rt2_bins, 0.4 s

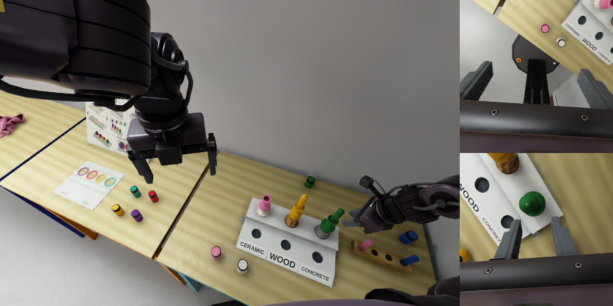R 332 -433 1038, 28 16 -95, 51 -86 0, 37. L 374 40 1337, 0 0 -100, 0 -100 0, 110. Base. Camera 132 -15 1652, 65 -11 -75, -16 -99 0

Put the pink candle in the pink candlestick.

0 93 81 95 137 113 132 169 128 128 128 128 128 128 0 128 128 128
